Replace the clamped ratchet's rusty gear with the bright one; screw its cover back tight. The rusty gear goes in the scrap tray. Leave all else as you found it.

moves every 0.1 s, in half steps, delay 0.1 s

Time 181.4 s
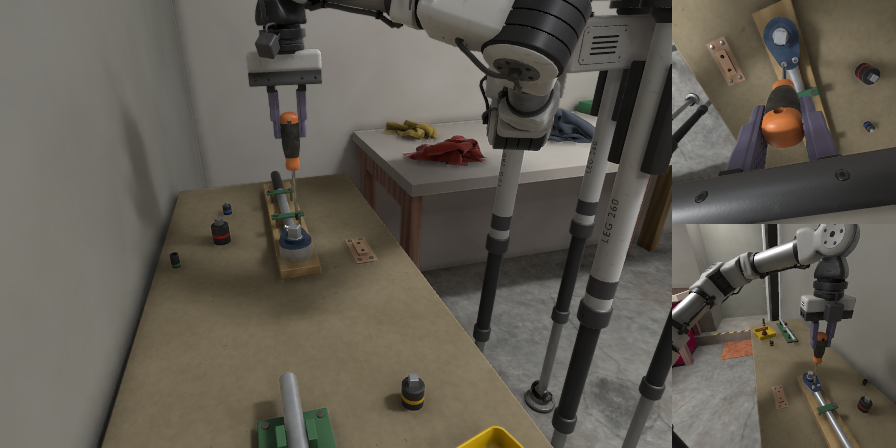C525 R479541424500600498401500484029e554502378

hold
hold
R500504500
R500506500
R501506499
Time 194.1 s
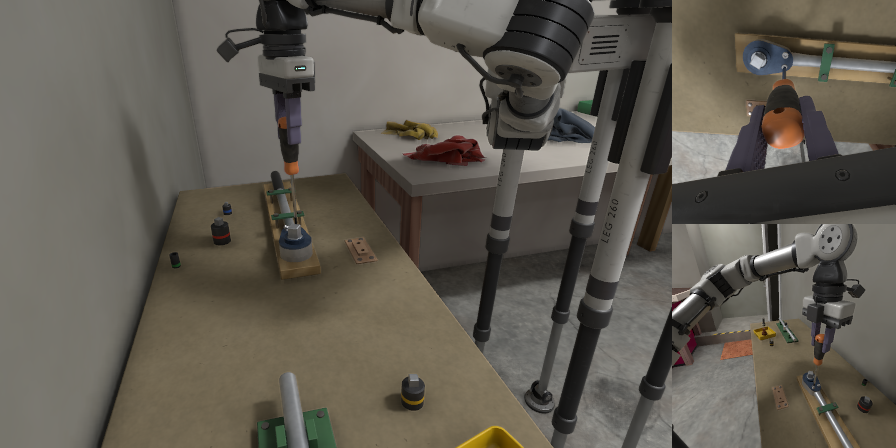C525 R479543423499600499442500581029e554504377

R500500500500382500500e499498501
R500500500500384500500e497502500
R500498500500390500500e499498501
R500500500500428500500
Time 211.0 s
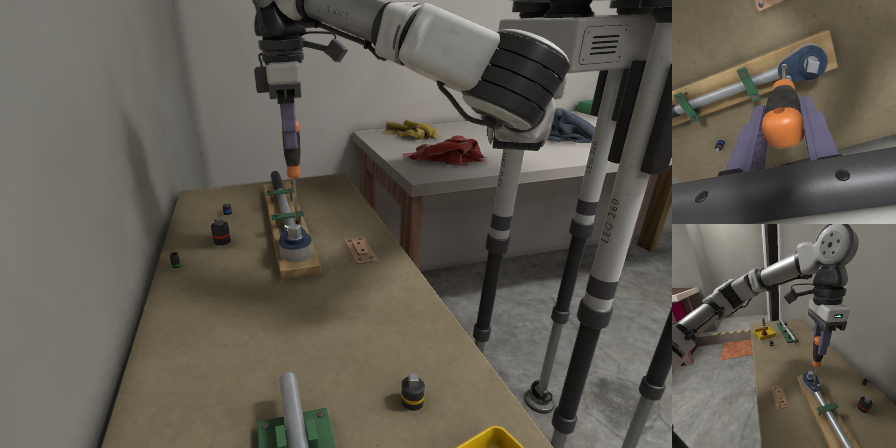C525 R479545423502600500511500401029e549514374

R500494500500400500500e526454508
R500498500500386500500
R500500500500384500500
R500500500500382500500e513482504
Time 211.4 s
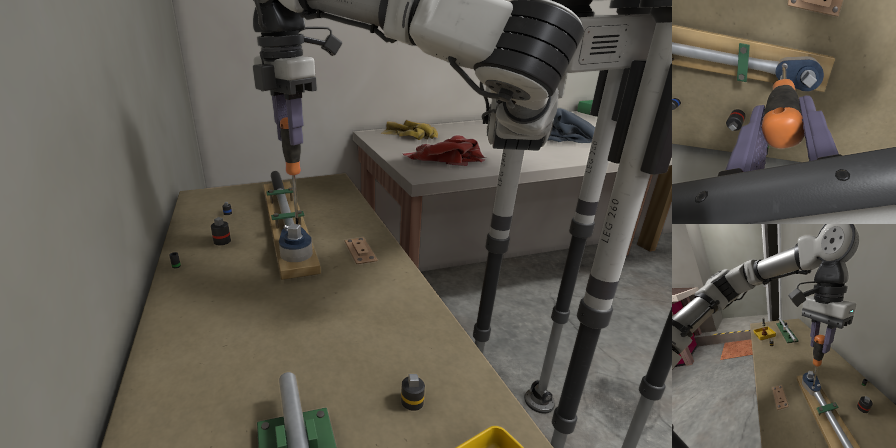C525 R479543424501600501567500426029e553506376

R500498500501382501500e504502499
R500500500503382500500e504502499
R499500499501382499500e501502499
R500498500500382500500e501500499
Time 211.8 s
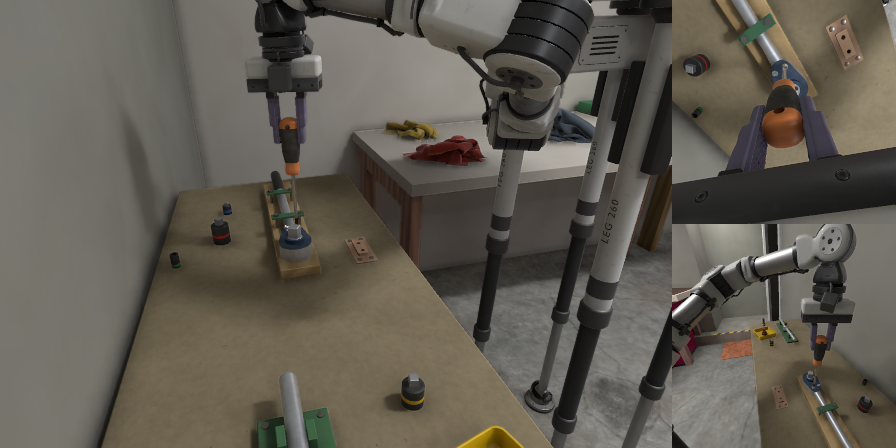C525 R479544424500600502600500500029e555504377

R500500500500384500500e501502499
R500500500500384500500e501500499
R500500500500382500500e499504499
R500500500500382500500e497506497
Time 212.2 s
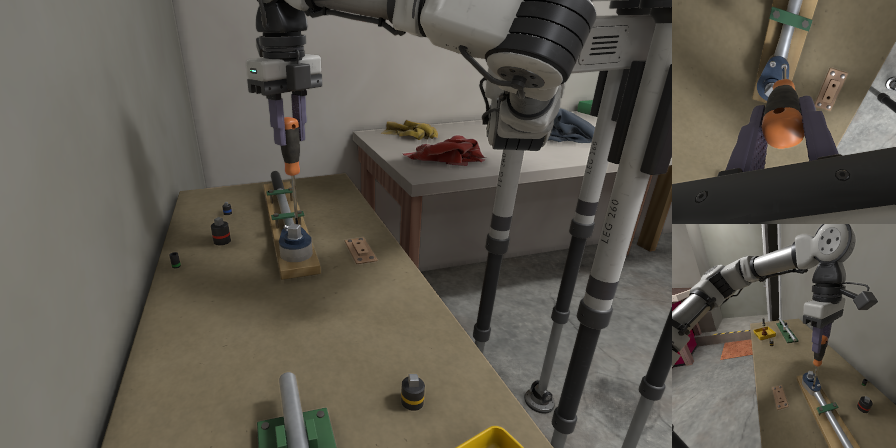C525 R479544424499600501568500574029e555504376

R499500499500382500500e501496501
R500498500500382500500e501492504
R500500500500382500500e500498503
R500500500500382500500e500496503
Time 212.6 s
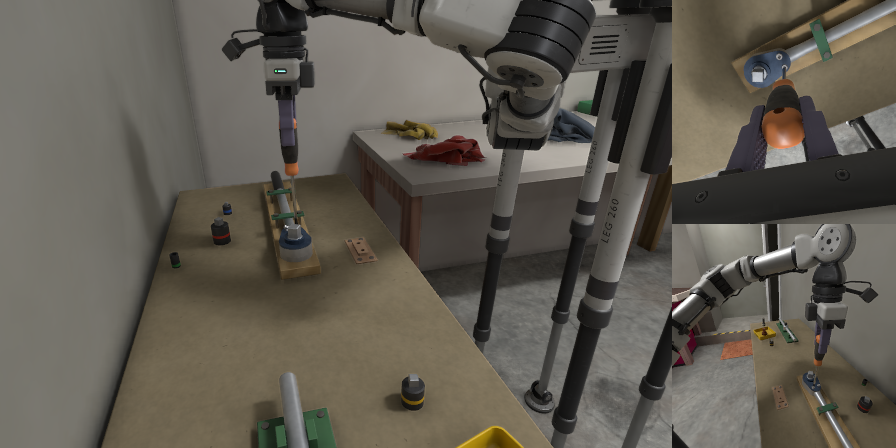C525 R479544423498600500490500600029e555504377

R500500500501382499500e497502500
R500498500501382501500e499498501
R500500500500382500500e497502500
R501500499500382500500e494502500
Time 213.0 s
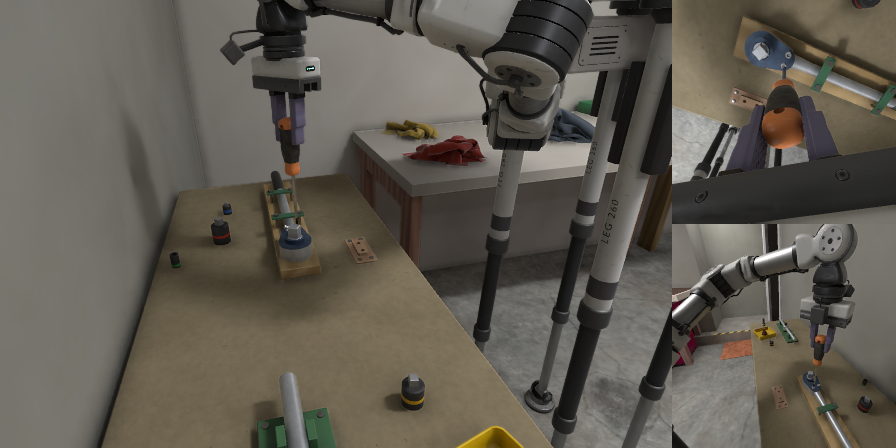C525 R479544423499600499420500560029e554504377

R500500500501390499500e497500500
R500500500500428500500
hold
hold
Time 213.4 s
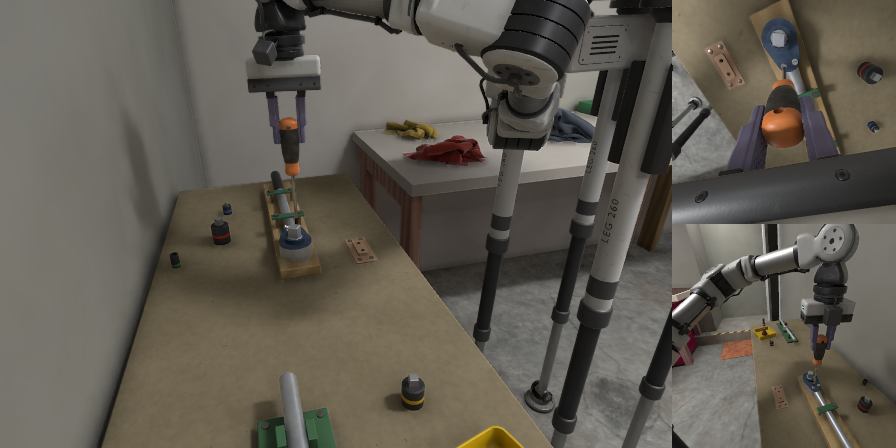C525 R479544423500600498400500492029e554503377

R500500500500500500500
hold
R500500500500498500500
R500500500500488500500
R500502500500478500500
R501506499500482500500
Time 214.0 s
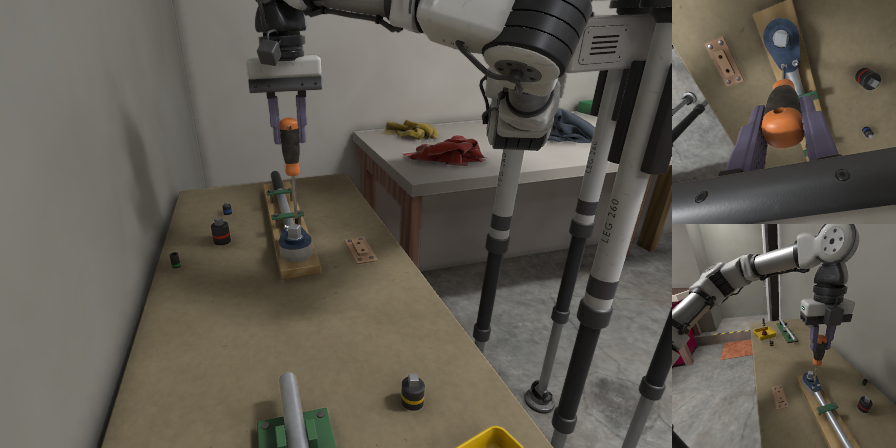C525 R479544423500600498401500487029e554502378

R503510500500500500500
R500508500500544500500e491528489
R500502500500586500500e483546483
R500502500500610500500
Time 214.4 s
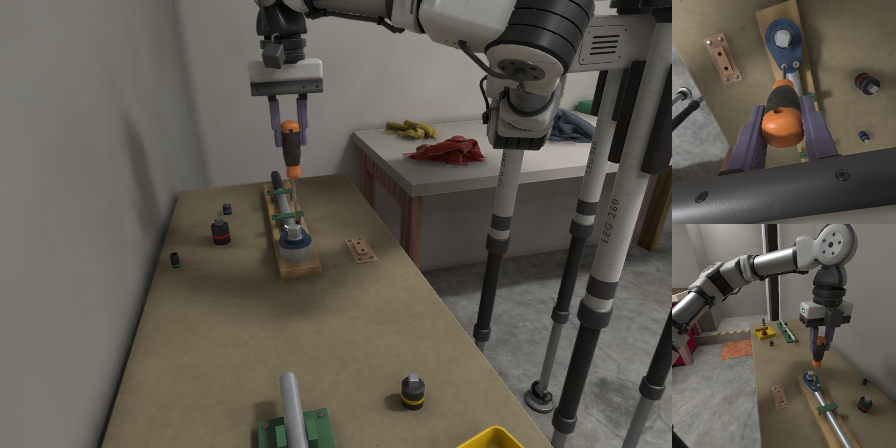C525 R479545423500600498400500490029e554504377

R500504500500614500500
R500504500500614500500
R500504500500614500500e496516496
R500504500500616500500e500506497
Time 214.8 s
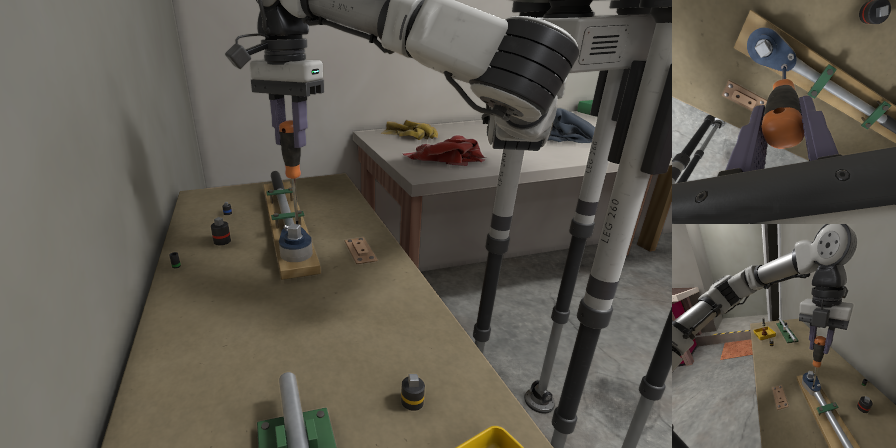C525 R479545423499600498423500563029e550513374

R499504501500616500500e504500499
R499504501500616500500e499506499
R499504501500614500500e503498500
R500504500500614500500e500506497
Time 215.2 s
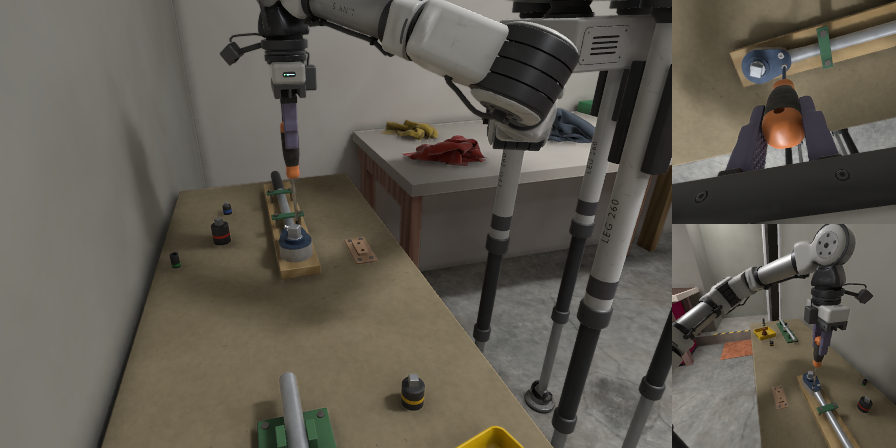C525 R479545424498600500493500600029e551513374

R500504500500614500500e501502499
R500504500500616500500e499506499
R500504500500616500500e500502500
R500504500500614500500e496508499
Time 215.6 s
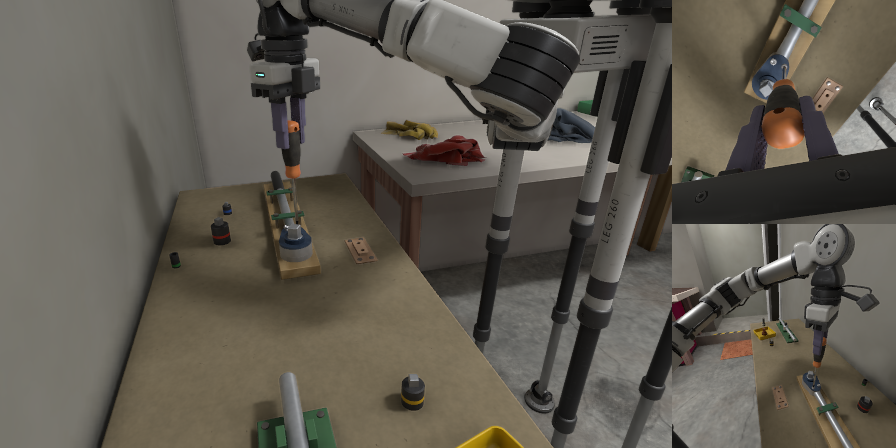C525 R479545424499600501567500574029e551513374

R500504500500614500500e497502500
R499504501500614500500e500492503
R499504501500616500500e499498501
R500504500500616500500e499498501
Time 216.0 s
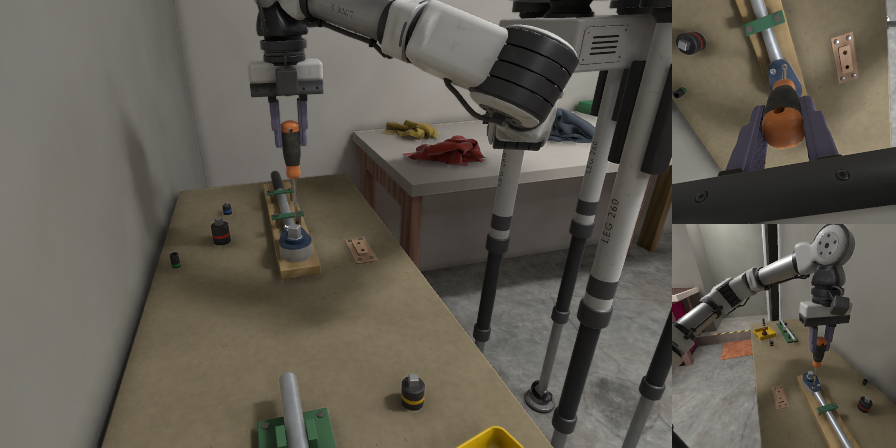C525 R479545424500600501600500503029e551513374

R500504500500614500500e496502501
R500504500500614500500e499498501
R500504500500616500500e496502501
R500504500500616500500e497498503
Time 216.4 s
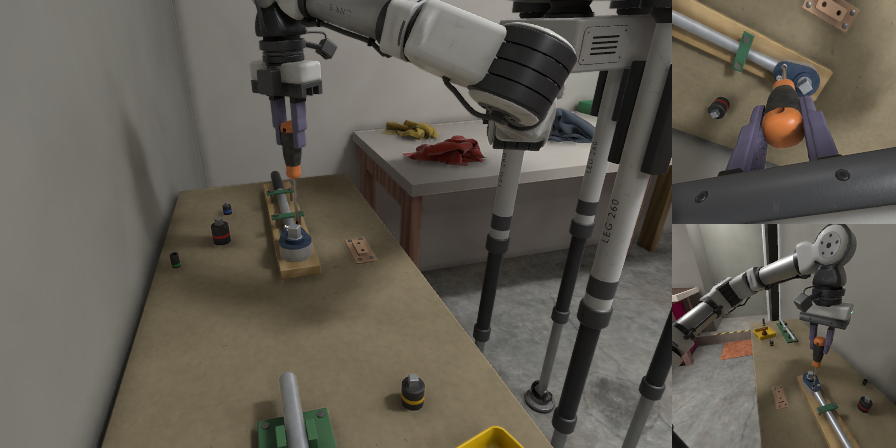C525 R479545423501600501571500430029e550513374

R500504500500608500500e496500501
R499504501500570500500
hold
hold
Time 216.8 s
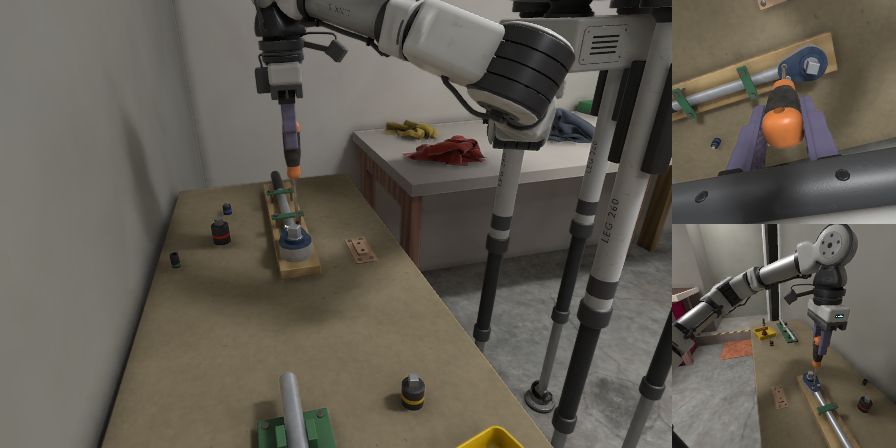C525 R479545423501600500509500400029e550513374

hold
R500496500500484500500
R500490500500464500500
R500490500501430499500
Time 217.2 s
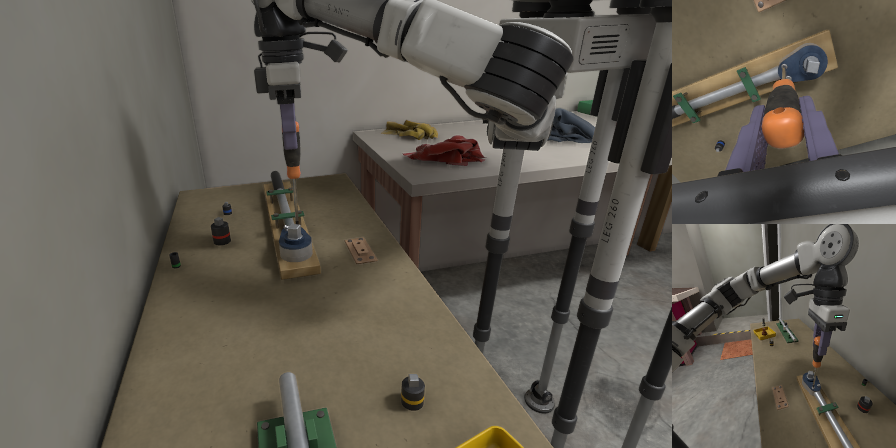C525 R479545423502600500508500400029e550513375

R500496503501402499500e521458510
R499500501500386500500
R500498500500384500500e517476506
R500498500501382501500e508494500
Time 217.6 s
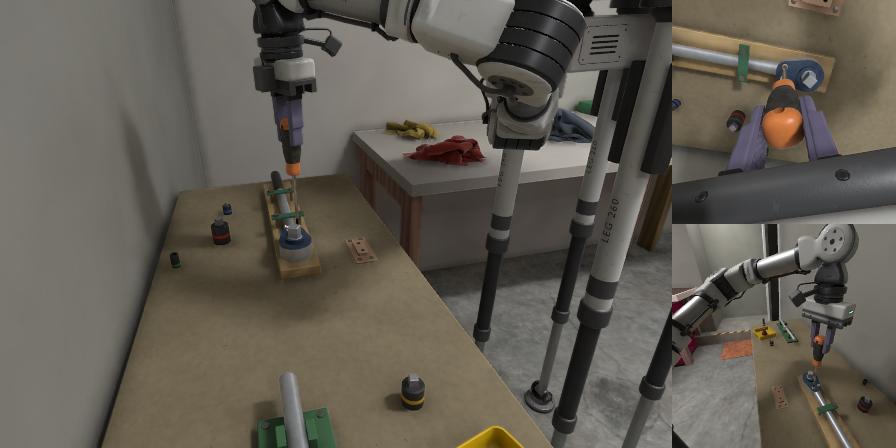C525 R479544424502600501567499426029e553505377

R500500500501382501500e503504497
R500500500500382500500e501502499
R500500500501384499500e503498500
R499500499501382499500e501502499
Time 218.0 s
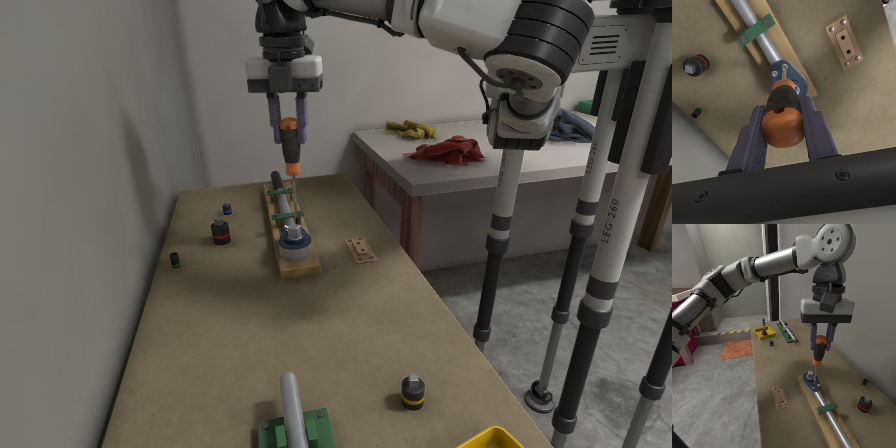C525 R479544424500600502600500500029e554505376

R500498500500382500500e503498500
R500500500500382500500e500500500
R500498500500382500500e500500500
R500500500500382500500e501498501
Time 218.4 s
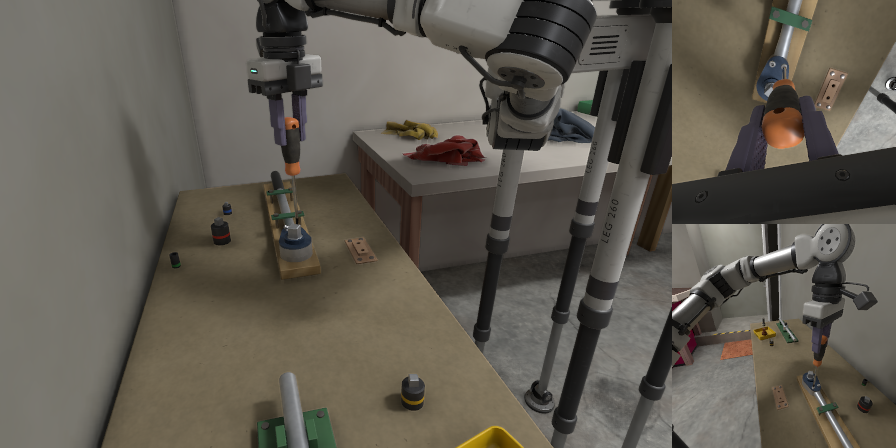C525 R479544424499600501567500574029e555504376

R500500500500382500500e497502500
R500500500500382500500e499498501
R500500500500382500500e499498501
R500500500500382500500e499500501
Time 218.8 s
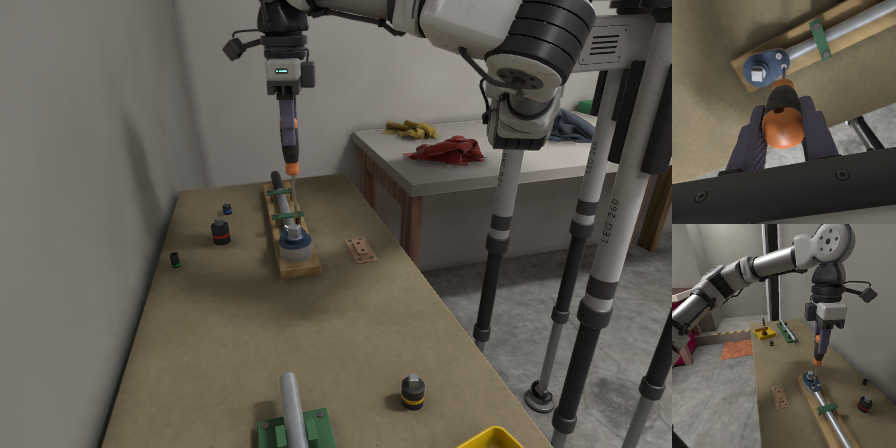C525 R479544424498600500490500600029e555504376

R500500500500382500500e499498501
R500500500501382499500e496504499
R500500500501382499500e499498501
R500500500500382500500e497502500
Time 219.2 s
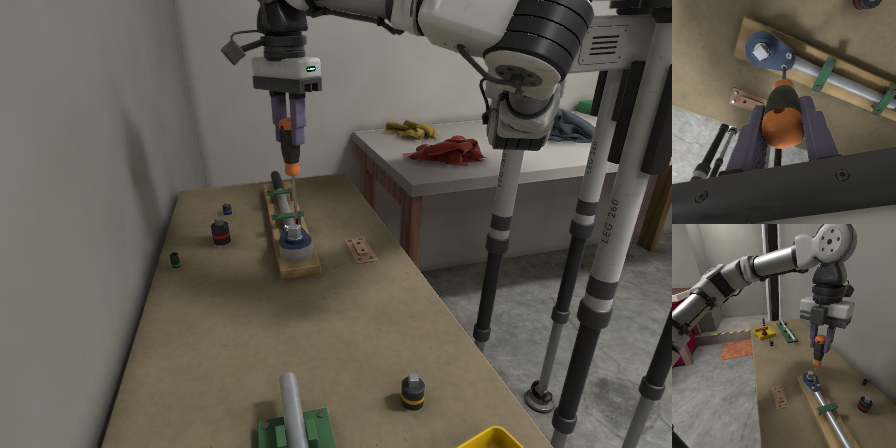C525 R479544423499600498419500559029e554504377

R500498500500390500500
R500498500500430500500
R501500499500472500500
hold
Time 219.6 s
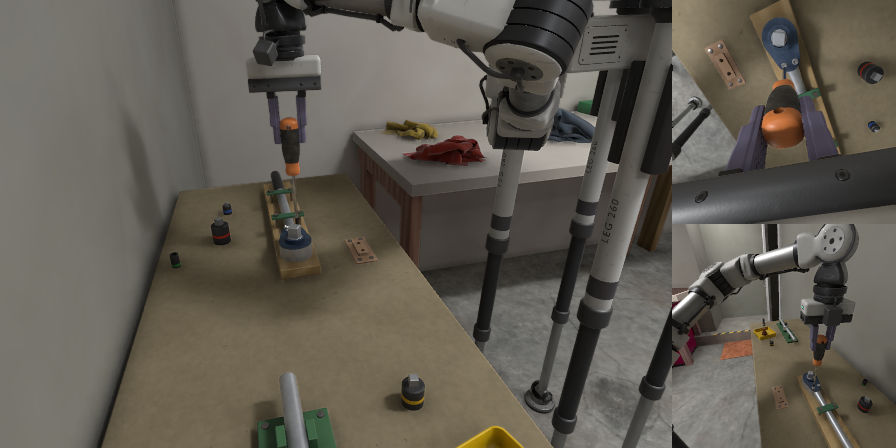C525 R479544423500600498400500492029e555502378

R500500500
R500498500500498500500e497506497
R500500500500488500500e491516494
R499502499500478500500e489524492
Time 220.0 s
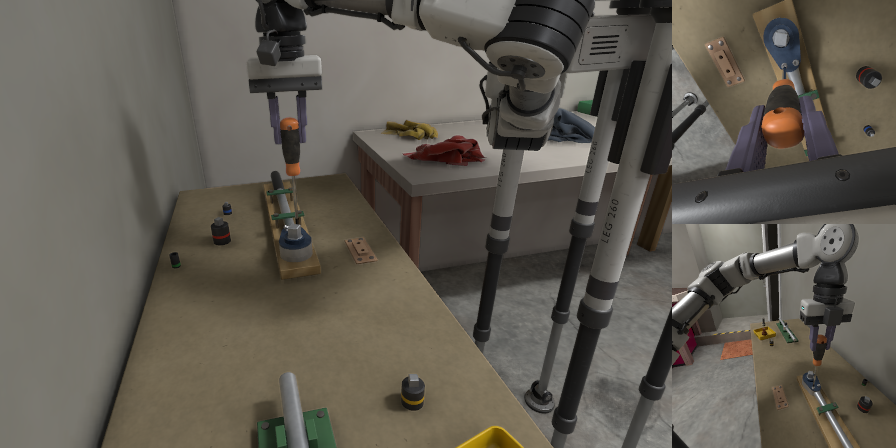C525 R479544423500600498401500489029e555502378

R499508499500482500500
R500510500500500500500
R500508500500542500500
R500504500500582500500
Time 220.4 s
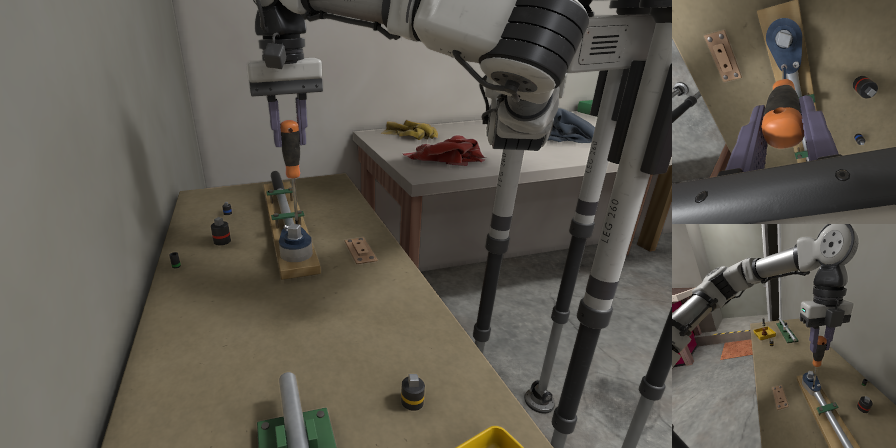C525 R479545423501600498402500480029e553506376

R500502500500602500500e489528492
R500502500500606500500
R500502500500608500500
R500502500500608500500e494520494
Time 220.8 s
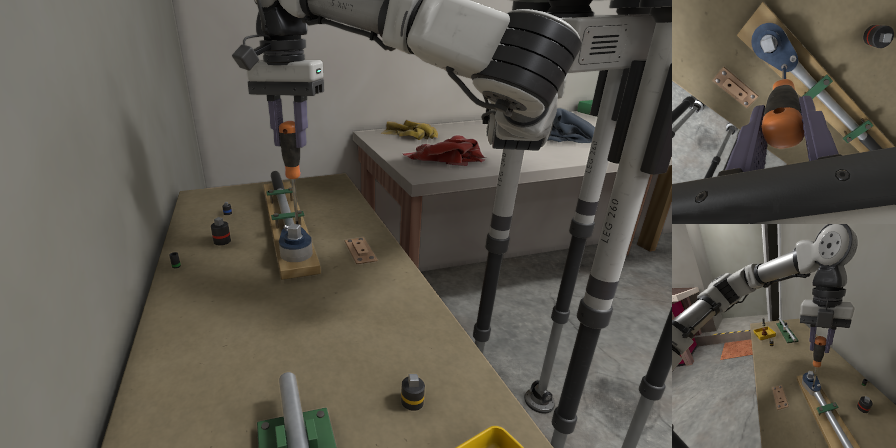C525 R479545423499600498410500543029e551511375

R500502500500608500500e507498499
R500502500500608500500
R500502500499608501500e504500499
R499502501500600500500
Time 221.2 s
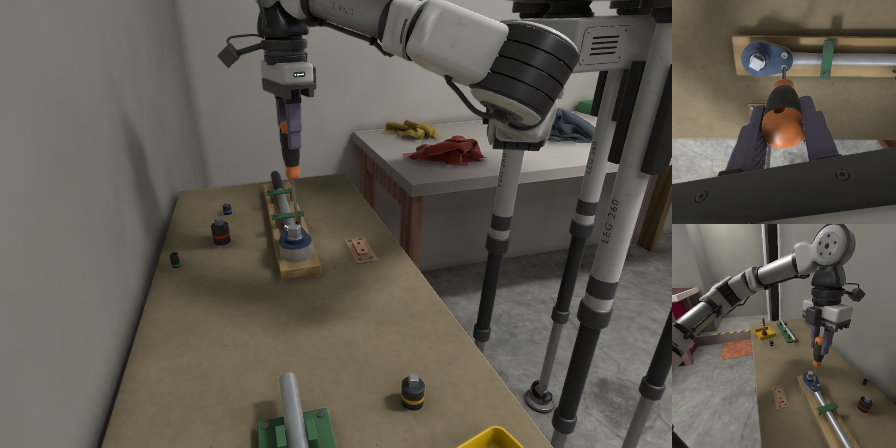C525 R479545423498600499465500594029e551514374

R500502500500564500500e500504497
R500502500500526500500
hold
hold
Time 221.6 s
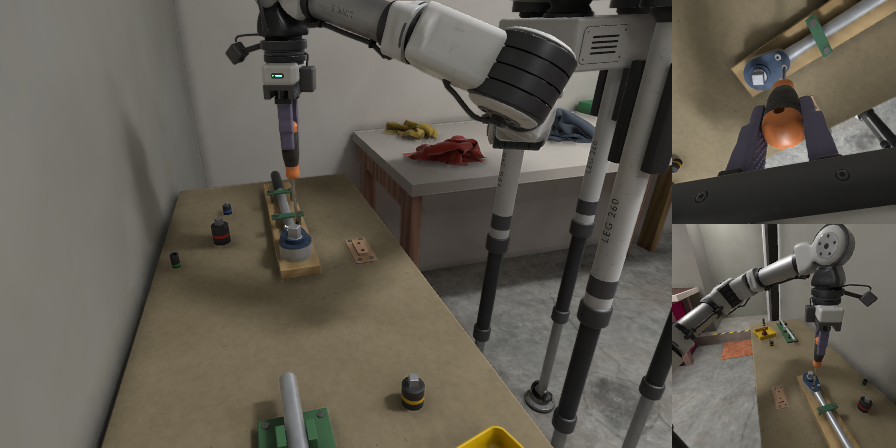C525 R479545423498600500512500599029e550514374

R499504501500536500500e503492503
R499504501500572500500e504494501
R500506500500590500500e501502499
R500506500500592500500e501502499
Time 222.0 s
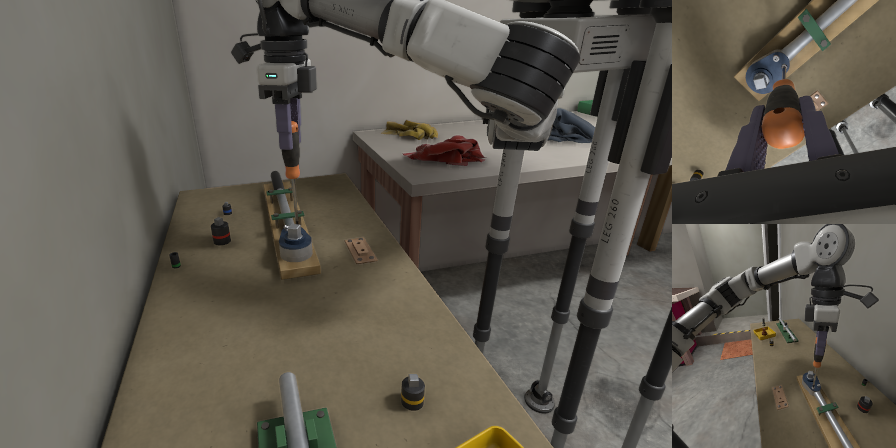C525 R479545423498600500534500594029e551513374

R500506500500592500500
R500506500500594500500e499508499
R499506501500596500500e499504499
R499506501500590500500
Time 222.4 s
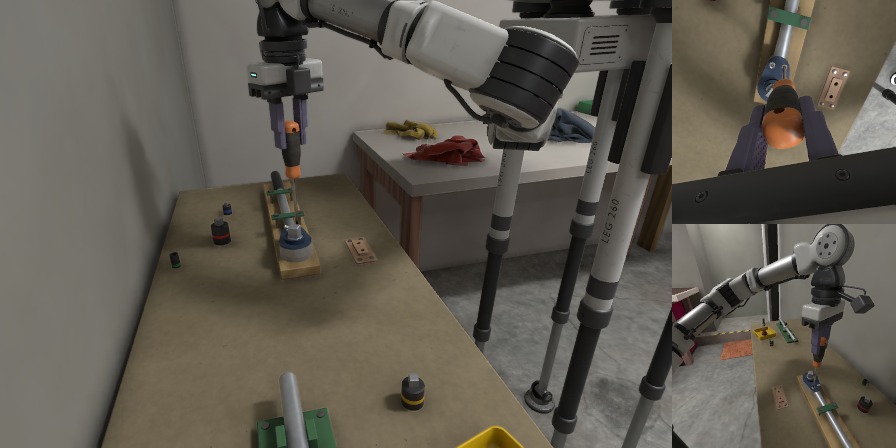C525 R479545423499600501583500556029e551514374

R499506501500560500500
R500506500500528500500
hold
hold
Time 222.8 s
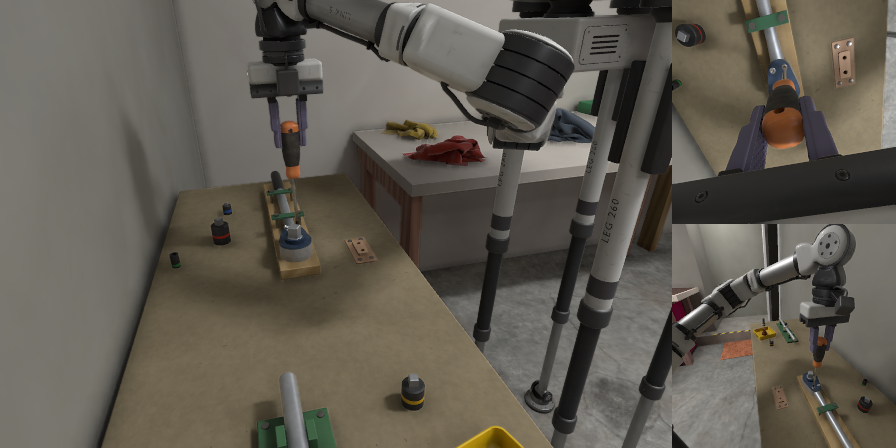C525 R479545423500600502598500521029e550515374

R499492501500492500500
R499482501500474500500
R497482500500440500500
R496490499500412500500
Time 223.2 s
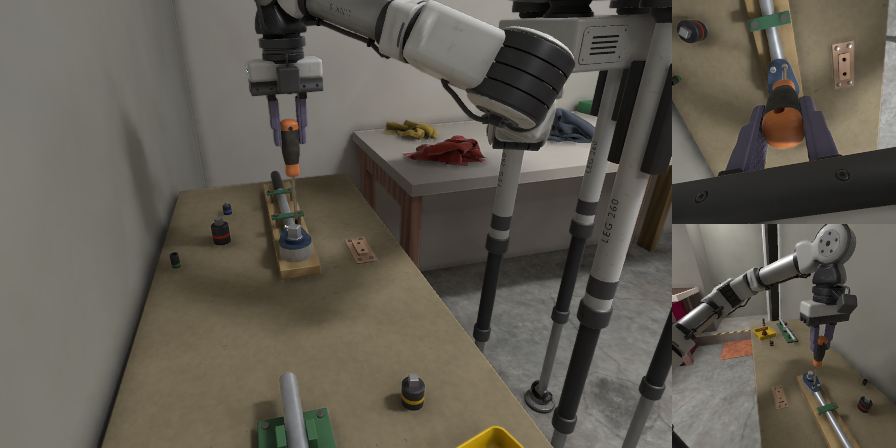C525 R479544423500600502597500524029e550513374

R494498497500400500500
R496500499500398500500
R496500499500396500500e510480507
R496498499501396501500e503488506
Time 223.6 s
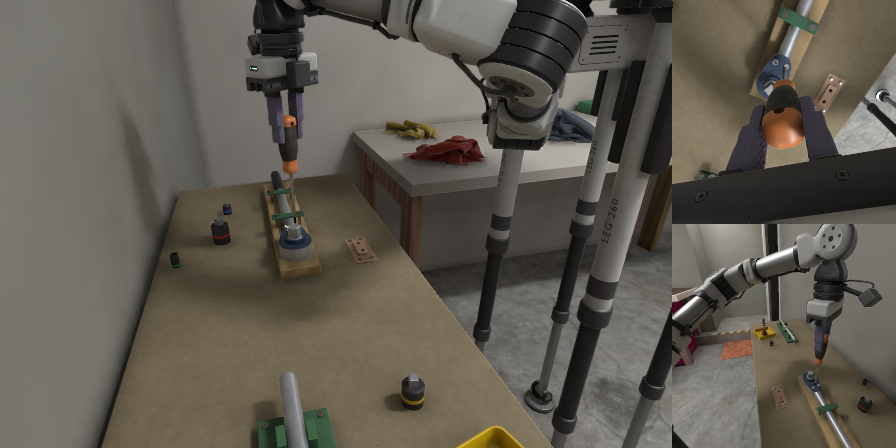C525 R478543423499600501559500581029e553505376

R494500500501398501500e496502501
R496500499500398500500e499492504
R496500499500396500500e493502501
R496498499500396500500e496494504
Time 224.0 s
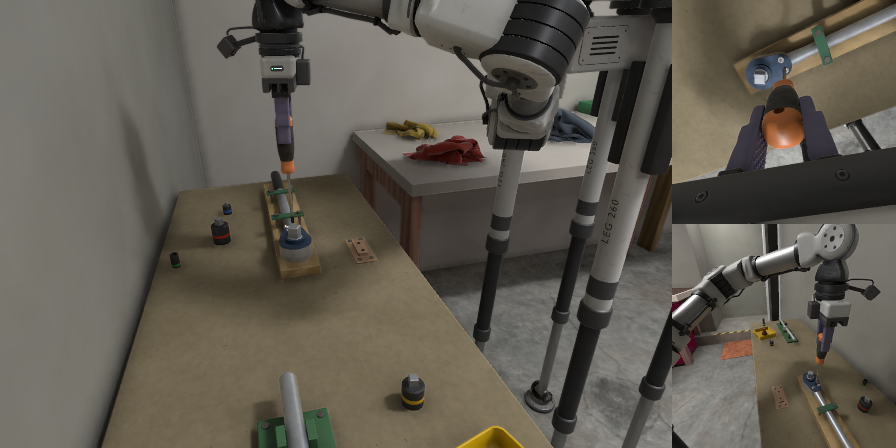C525 R477543423498600500489500599029e553504377

R496500499501398499500e493504501
R496500499500398500500e497494506
R496500499500396500500e493504501
R496498499500396500500e496494504
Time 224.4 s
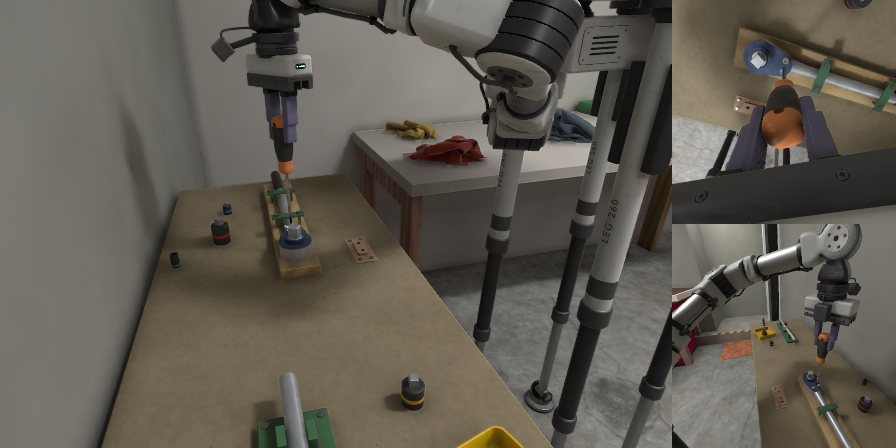C525 R476542423499600499432500573029e552504378

R496500499501396499500e494498503
R496500499500402500500e496496504
R494500500500426500500
R493500499500454500500
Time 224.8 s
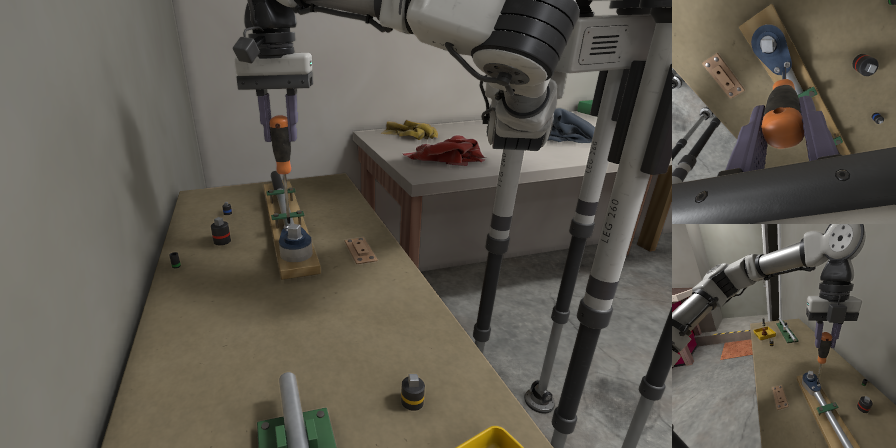C525 R475542422500600498400500500029e551503378

R493500499500478500500
hold
hold
hold
